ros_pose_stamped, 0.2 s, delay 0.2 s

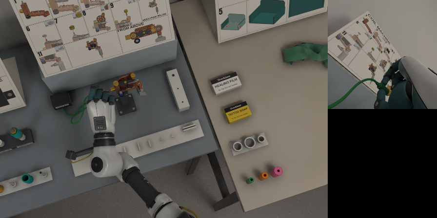R 615 -393 172, 57 -69 -45, 40 -24 88, 2, tips 18 34 107, 18 57 108, 7 45 63, -10 43 56, -22 41 51. Base. Camera 200 -209 1327, 19 -22 -96, -75 -66 0
pose: {position: {x: 0.6147, y: -0.3934, z: 0.1720}, orientation: {x: 0.775, y: 0.351, z: 0.141, w: 0.506}}
gripper: {position: 0.0021}
thumb: {thumb_x: 0.0176, thumb_y: 0.0338, thumb_z: 0.1065}
index: {index_x: 0.0184, index_y: 0.0570, index_z: 0.1079}
middle: {middle_x: 0.0066, middle_y: 0.0447, middle_z: 0.0626}
ring: {ring_x: -0.0098, ring_y: 0.0431, ring_z: 0.0561}
little: {little_x: -0.0218, little_y: 0.0414, little_z: 0.0508}
base: {forward: 0.0000, left: 0.0000, turn_left: 0.000}

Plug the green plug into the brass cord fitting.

pose: {position: {x: 0.6101, y: -0.4004, z: 0.1733}, orientation: {x: 0.774, y: 0.354, z: 0.152, w: 0.502}}
gripper: {position: 0.0000}
thumb: {thumb_x: 0.0176, thumb_y: 0.0378, thumb_z: 0.1049}
index: {index_x: 0.0191, index_y: 0.0521, index_z: 0.1049}
middle: {middle_x: 0.0066, middle_y: 0.0446, middle_z: 0.0624}
ring: {ring_x: -0.0099, ring_y: 0.0433, ring_z: 0.0560}
little: {little_x: -0.0211, little_y: 0.0406, little_z: 0.0515}
base: {forward: 0.0001, left: 0.0001, turn_left: 0.000}
